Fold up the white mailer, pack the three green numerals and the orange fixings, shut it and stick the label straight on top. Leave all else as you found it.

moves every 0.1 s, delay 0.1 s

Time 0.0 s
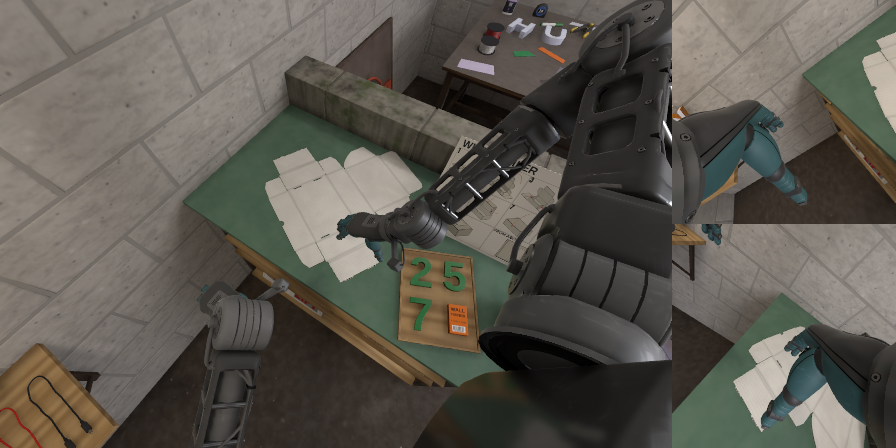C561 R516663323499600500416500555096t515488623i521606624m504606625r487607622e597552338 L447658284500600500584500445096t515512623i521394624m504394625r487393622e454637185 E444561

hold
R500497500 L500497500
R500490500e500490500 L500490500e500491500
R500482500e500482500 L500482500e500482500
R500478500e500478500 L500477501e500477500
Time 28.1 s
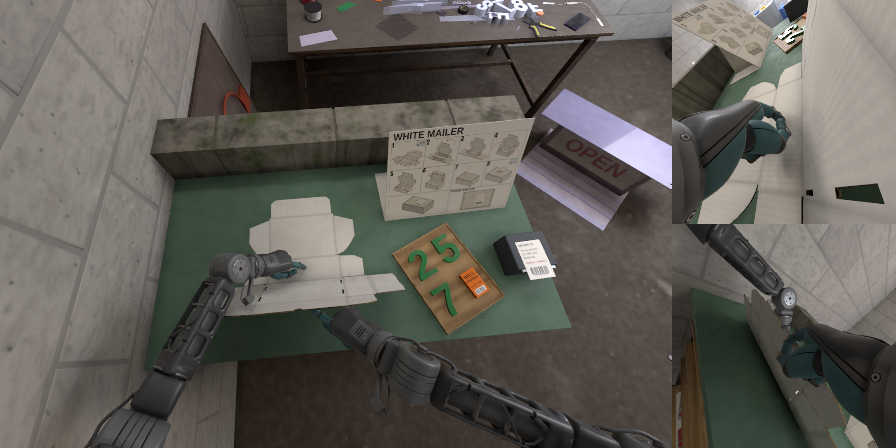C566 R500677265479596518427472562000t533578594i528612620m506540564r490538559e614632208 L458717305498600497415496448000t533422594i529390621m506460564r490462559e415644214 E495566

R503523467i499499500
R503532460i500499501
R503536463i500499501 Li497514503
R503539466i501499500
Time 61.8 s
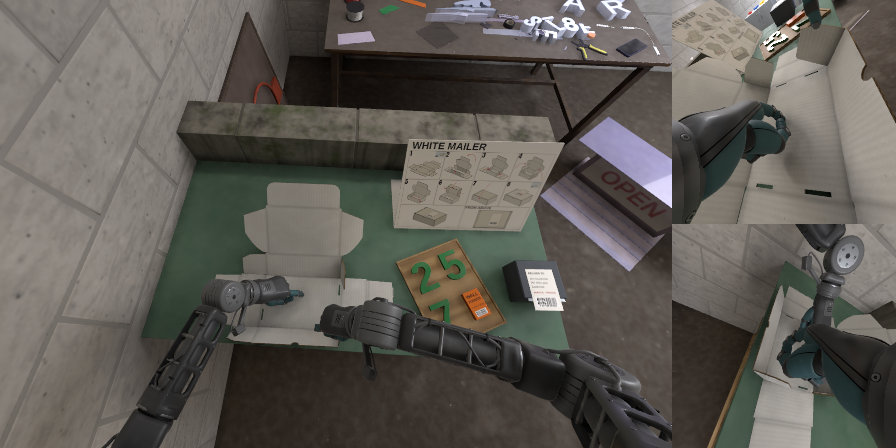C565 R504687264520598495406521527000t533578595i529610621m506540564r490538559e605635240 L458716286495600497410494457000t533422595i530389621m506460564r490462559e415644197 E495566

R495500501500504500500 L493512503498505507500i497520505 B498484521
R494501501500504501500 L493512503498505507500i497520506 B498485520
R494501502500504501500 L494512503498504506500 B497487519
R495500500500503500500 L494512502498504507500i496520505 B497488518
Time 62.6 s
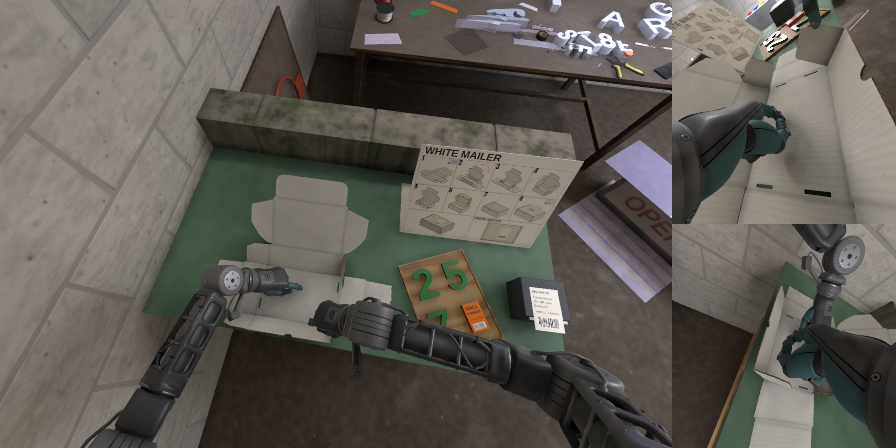C566 R500689265519598493409520536000t533578595i529610621m506540564r490538559e601638238 L457718292495600497406494467000t533422595i530389621m506460564r490462559e413644205 E495566

R498500499 B499496505
L494512497i496522505
hold
hold
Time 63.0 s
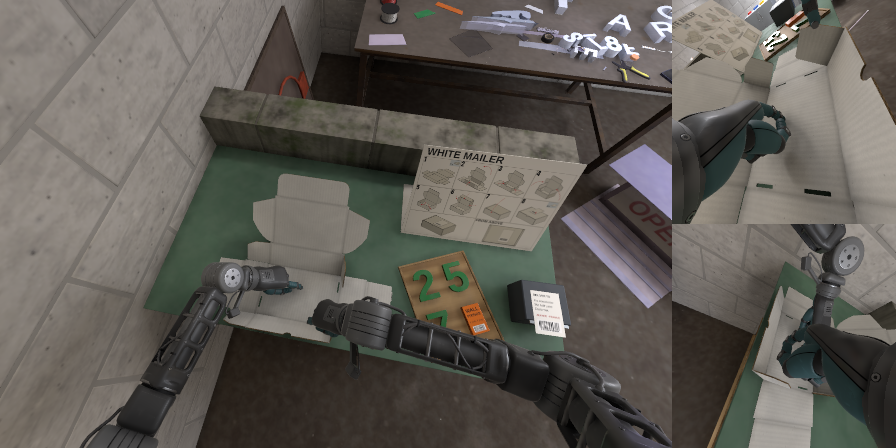C565 R497684268519598492411520540000t533578595i529610621m506540564r490538559e597634239 L455713297495600497405494470000t533422595i529389621m506460564r490462559e409640212 E495566

R496503509501504502500 L495492495499499508500i496522505
R493507518503509504500 L495473494499498509500
R490509522503511506500 L492460494499496506500i498510502
R491509524503511506500 L489457495500496503500i502488498
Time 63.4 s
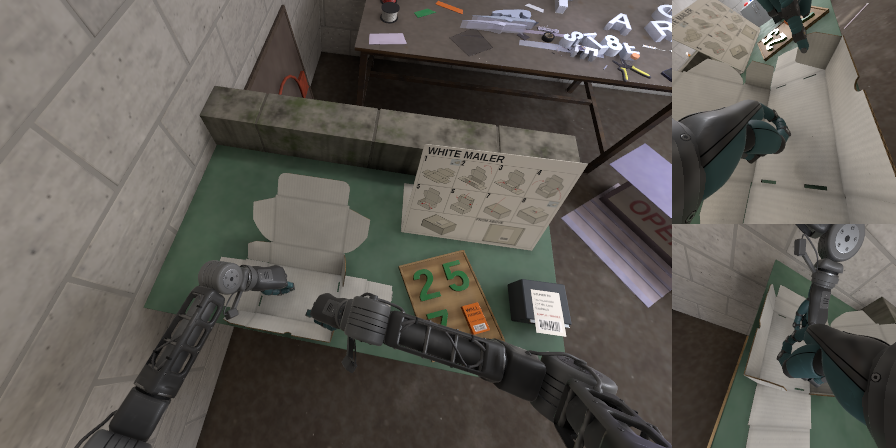C565 R495686273515599493413516547000t533578595i529610621m506540564r490538559e596635239 L453706296489599497406489469000t533422595i526410626m506460564r490462559e407639211 E495566

R491512523503510505500 L479464495501496500500i503483496
R489516520503508504500 L470473497501496499500i503485496
R488519518503506503500 L461483503500497498500
R488521517502504502500 L457491510501498498500e485491499
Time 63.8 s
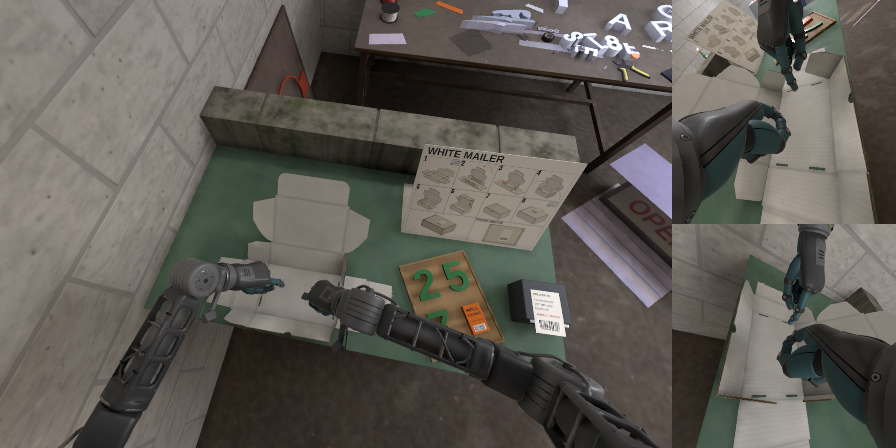C565 R490692283507600495420508559000t533578595i529610621m506540564r490538559e591638237 L441692294490599497408489463000t533422595i529392622m506460564r490462559e397634205 E495566

R488523515 L454498515501499497500e488492504
R489524512 L455502517i500499500e490493509
R492522508 L457504522501499498500
R495519505 L462506526501498499500
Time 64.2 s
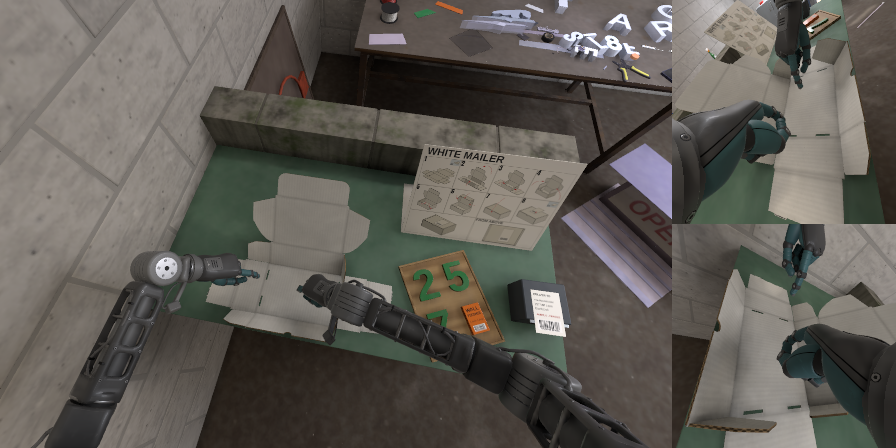C565 R485702288506600495421507561000t533578595i529610621m506540564r490538559e584639239 L423692302493600498408493462000t533422595i529390622m506460564r490462559e393632209 E495566

R498517503 L468510532501496500500
R499515501 L473512537500495500500
R501514500 L477514541500495500500
R500512500 L480513539501495500500
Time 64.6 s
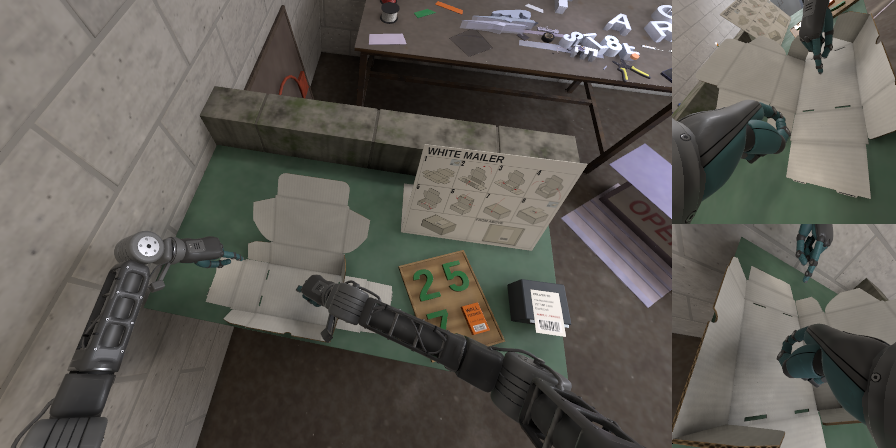C565 R485708289506600496421507561000t533578595i529610621m506540564r490538559e582640239 L411696316495600498410494456000t533422595i529390622m506460564r490462559e395631223 E495566

R500508500 L487508525501496501500
L495503509
hold
hold
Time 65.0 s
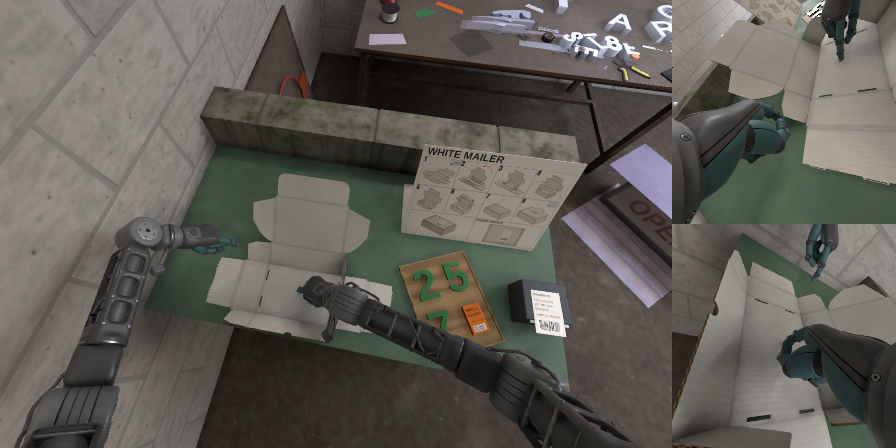C565 R484710289506600496421507561000t533578595i529610621m506540564r490538559e581640238 L408698323494600498412494453000t533422595i529390622m506460564r490462559e397630229 E495566

hold
hold
R500500501 L500500500
hold
hold
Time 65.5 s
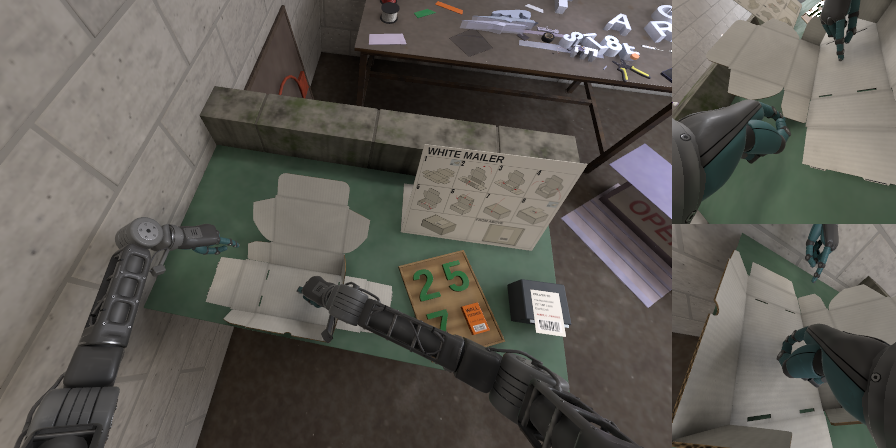C565 R485710289506600496421507561000t533578595i529610621m506540564r490538559e581640238 L408698323494600499412494453000t533422595i529390622m506460564r490462559e397630229 E495566

hold
R500501500 L500500500
R500506500
R500511500
R501513499
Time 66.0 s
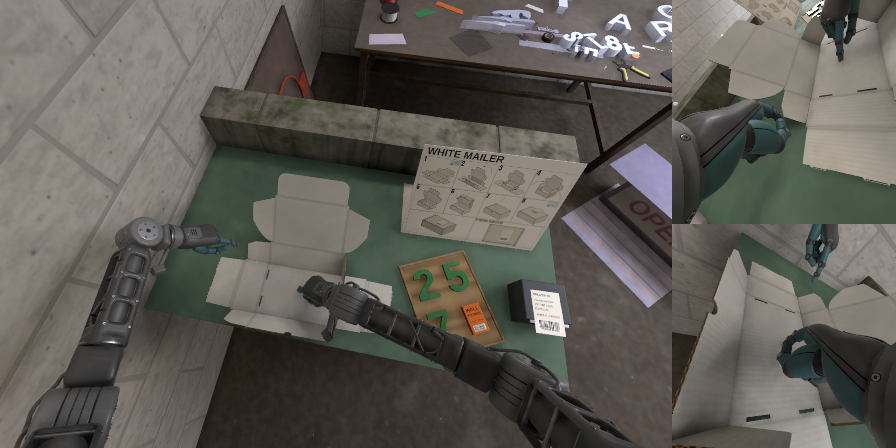C565 R484712289506600496421507561000t533578595i529610621m506540564r490538559e581640238 L408698323494600499412494453000t533422595i529390622m506460564r490462559e397630229 E495566

R503515498
R504514497
R505512496
R504510496
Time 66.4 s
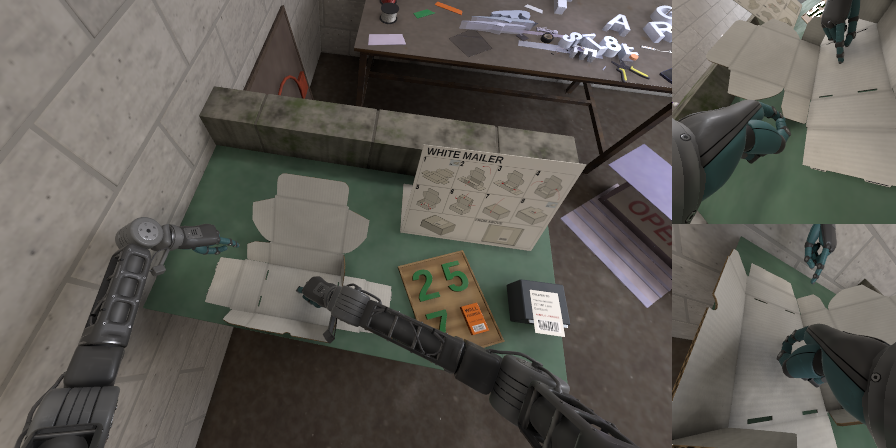C565 R484713290501600498420502561000t533578595i529611621m506540564r490538559e582641237 L408699323494600499412494453000t533422595i529390622m506460564r490462559e397630229 E495566

R503509497
Ri500497501
hold
Ri500496502
Ri500495502
L500501501
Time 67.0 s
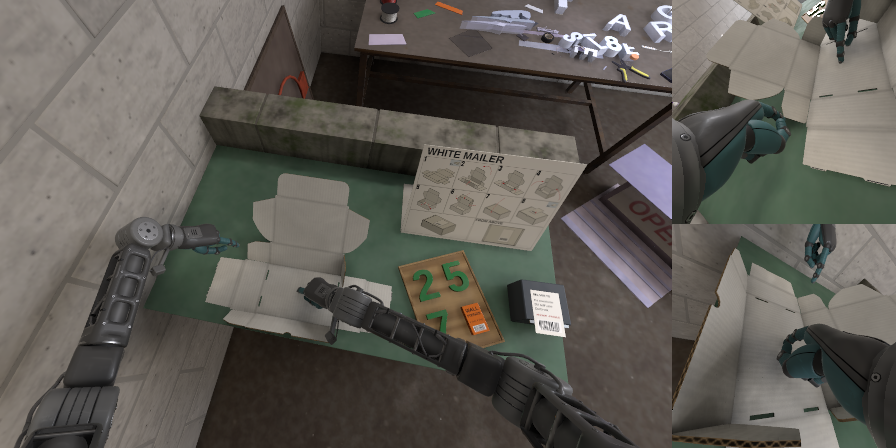C565 R485713289501600498421503561000t533578595i529613620m506540564r490538559e582641237 L408698323494600499412494453000t533422595i529390622m506460564r490462559e397630229 E495566

Ri500494502 L504510509500503498500
R503510498i500494502 L510520517500507496500
Ri500494502 L517521518501509495500
R503511497i500494503 L519518512501510496500
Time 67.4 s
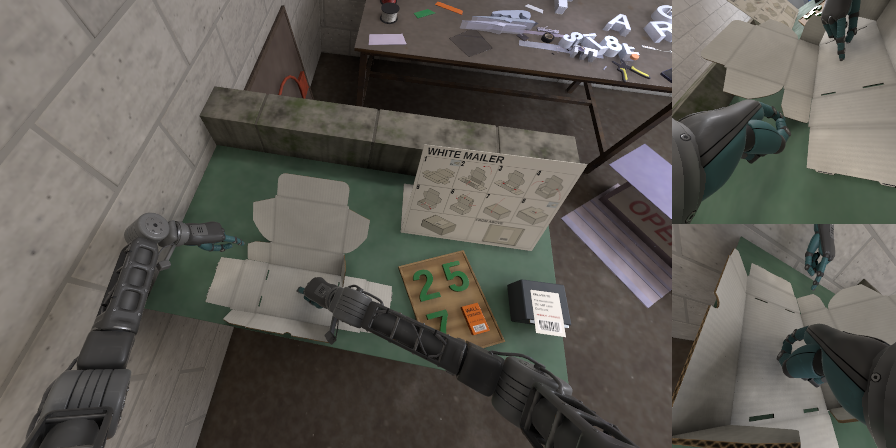C565 R485713289501600498421502561000t533578595i530612620m506540564r490538559e582641237 L412704329499600500408499460000t533422595i529390622m506460564r490462559e403629239 E495566

L515517500500509499500
Ri499493503 L510515489500507500500i502499499
R504512496 L507505480499506500500i503498499
L507494474498507500500i509497499
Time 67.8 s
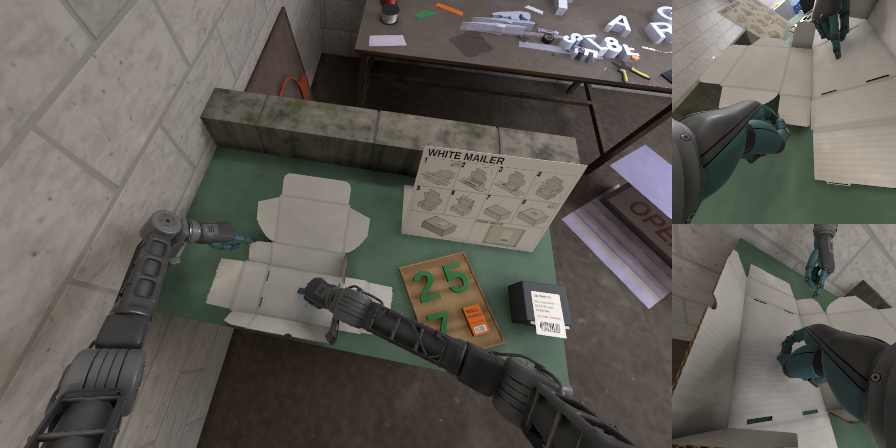C565 R484713290500600498420501561000t533578595i529608622m506540564r490538559e583641236 L415707329501600502405501468000t533422595i518393622m506460564r490462559e405629241 E495566

Ri499497501 L511489472498509501500i513496499
R506513494497501494500 L517491472498509501500i515495498
Ri499498500 L520492477i511496498
R503511497 L518488484499500501500
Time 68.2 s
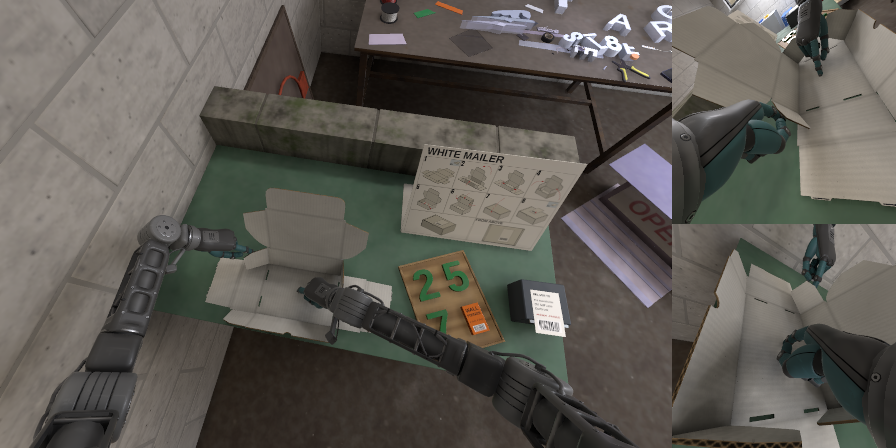C565 R485713289500600498421501561000t533578595i529612620m506540564r490538559e583641236 L421702320500600500403501476000t533422595i532390621m506460564r490462559e402631232 E495566

L519491484499494500500
Ri498494502 L522495484500490500500i503498499
R504511497i498493503 L519498486500489500500i502498499
Ri499493503 L515500489500488499500
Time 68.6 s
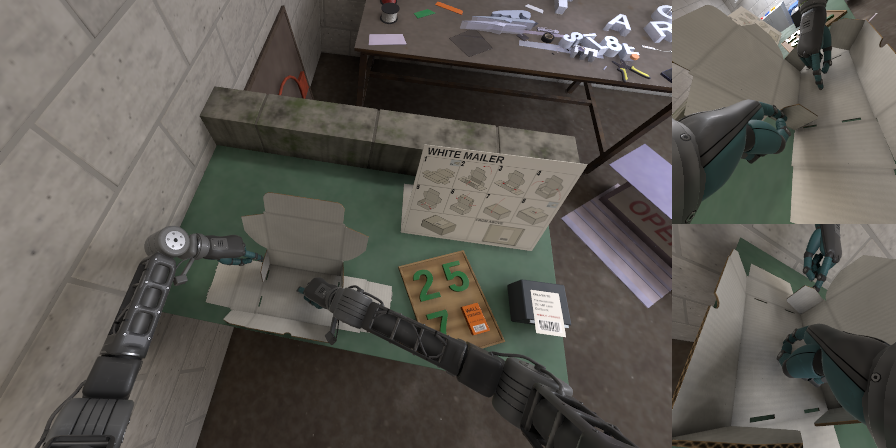C565 R484713289500600498421502561000t533578595i529612620m506540564r490538559e582641236 L429700314499600500406499465000t533422595i534390621m506460564r490462559e401635222 E495566

R504512498i499493503 L512502490500488499500i500498499
Ri499493503 L512503490500488500500
R504512497i499493503 L512504491500487500500i499498499
L512504492500486500500i498498500
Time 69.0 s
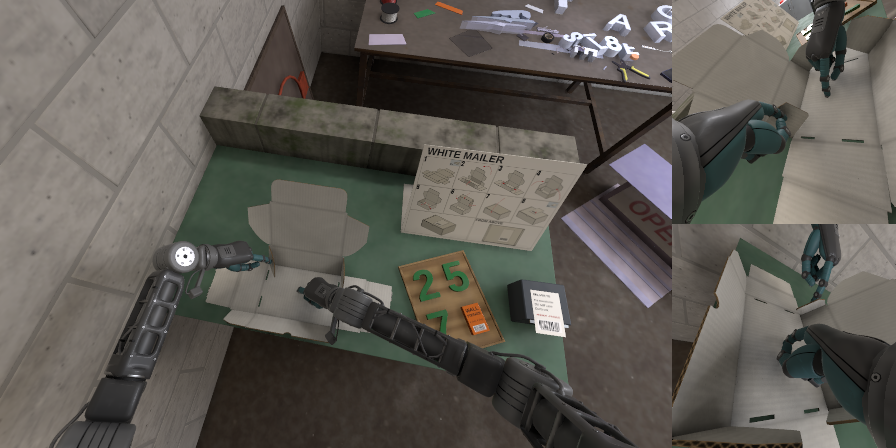C565 R484713289500600498421501561000t533578595i529611621m506540564r490538559e583641236 L434701311500600500414500448000t533422595i533389621m506460564r490462559e403637214 E495566

Ri498492503 L513505491500485500500i498499500
L513505491500484500500i497500500
L515508492500483500500i497500500
Ri499492503 L517510494500482500500i497500500
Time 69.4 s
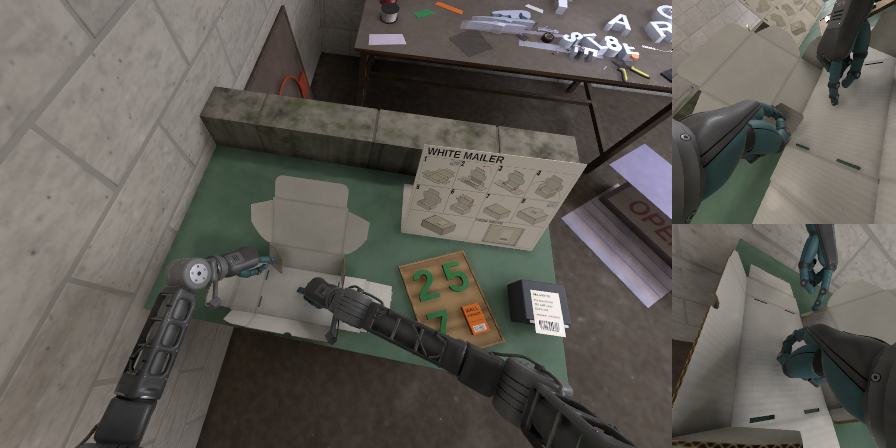C565 R484713289500600498421501561000t533578595i528611621m506540564r490538559e583641236 L439703307500600500429500430000t533422595i529389621m506460564r490462559e408640205 E495566

Ri499492503 L517511496500483500500
L514510497500485500500
L508507499
L503501500500497500500
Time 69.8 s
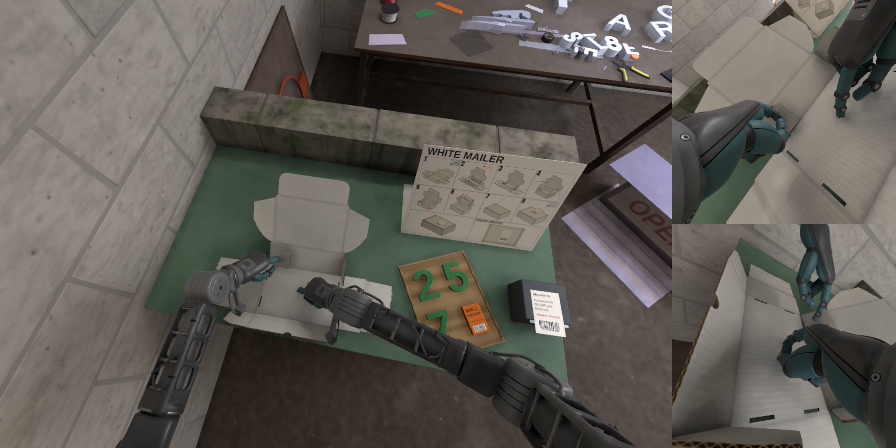C565 R484713289500600498421501561000t533578595i529611621m506540564r490538559e582641236 L445707306501600500444500417000t533422595i527389621m506460564r490462559e416643201 E495566

L500485501i501500500e503501499
L500468500
L500457500i501500500
L497457496500501501500
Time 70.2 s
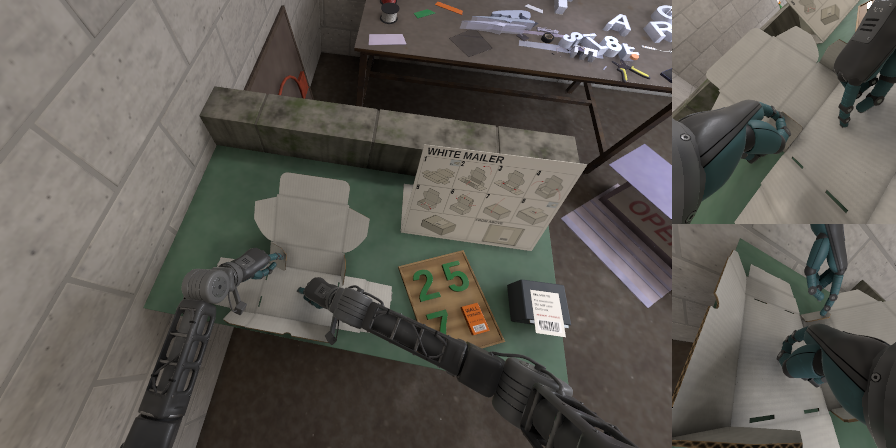C565 R484713289500600498421501561000t533578595i529611621m506540564r490538559e582641236 L446698307501600500445500417000t533422595i528390621m506460564r490462559e417643200 E495566

Ri499492502 L491471480500504500500
L483488462499507500500
Ri498491502 L478498452499508500500e476484460
L478498452500509500500e478481459
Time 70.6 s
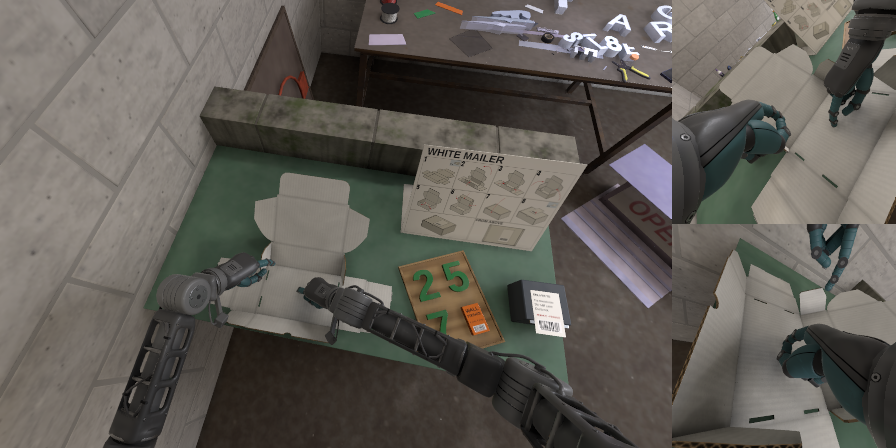C565 R484713289500600498421501561000t533578595i529610621m506540564r490538559e582641236 L441688297500600500439500421000t533422595i529390621m506460564r490462559e410640193 E495566

Ri499490503 L479498452500509500500
L480499454499508500500
L488499470499505500500
L496500489
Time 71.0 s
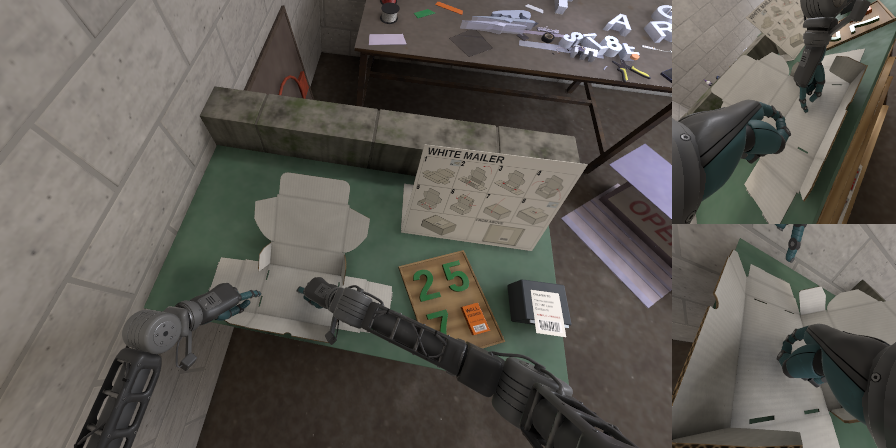C565 R484713289500600498421501561000t533578595i528610620m506540564r490538559e582641236 L432687277500600500430500429000t533422595i529390621m506460564r490462559e399629174 E495566

Ri499489504
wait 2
Ri498490504
hold
L500501498
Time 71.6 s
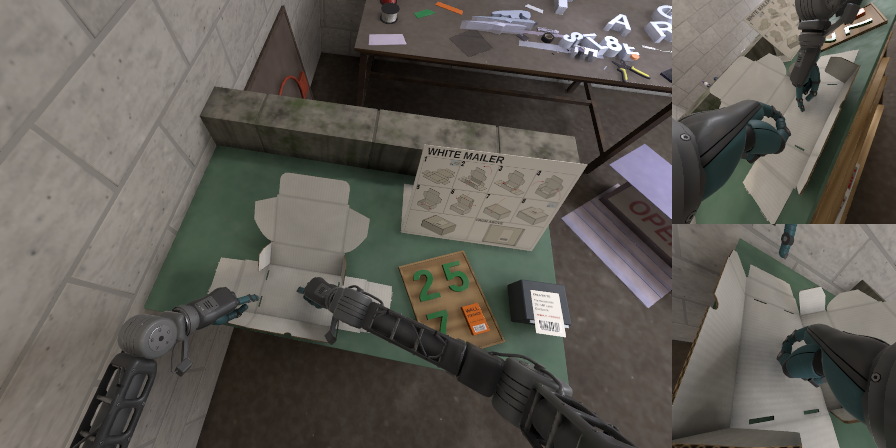C565 R484713289500600498421501561000t533578595i529610622m506540564r490538559e582641236 L432687277500600500430500429000t533422595i529390621m506460564r490462559e399629174 E495566

hold
Ri499491503
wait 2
L484503488500504500500
L469506477500507500500e482480485
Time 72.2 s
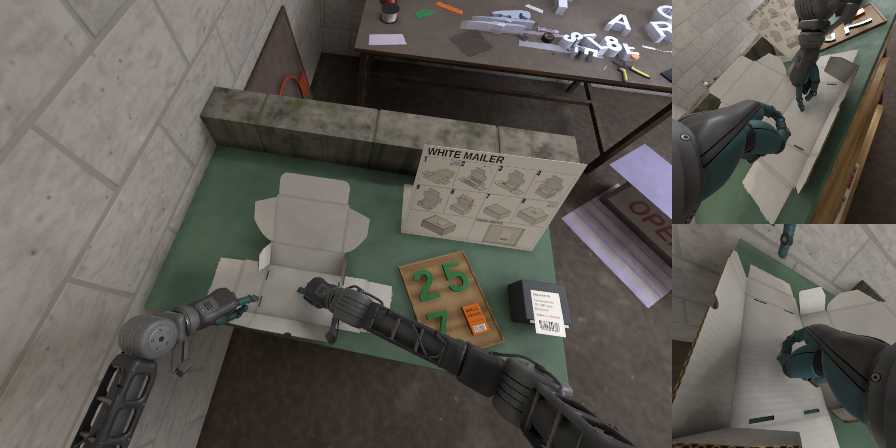C565 R484713289500600498421501561000t533578595i529610622m506540564r490538559e582641236 L432687277500600500430500429000t533422595i529390621m506460564r490462559e398627173 E495566

Ri498491503 L459507472500509500500e481476482
L462509474500508500500
L466513478500507500500
Ri498492502 L471519482500506500500
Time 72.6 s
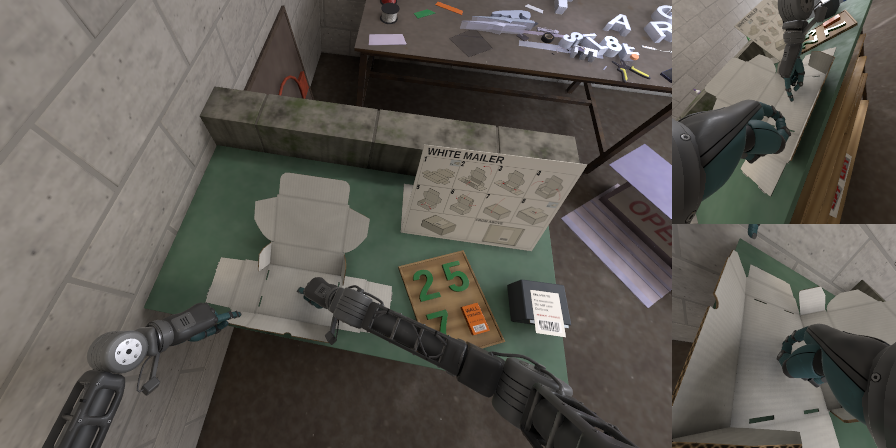C565 R484713289500600498421501561000t533578595i529610622m506540564r490538559e582641236 L417691266500600500422500438000t533422595i529390621m506460564r490462559e391619167 E495566

L478525490500504500500
Ri498491502 L485529498500503500500
L493530505
L498529510
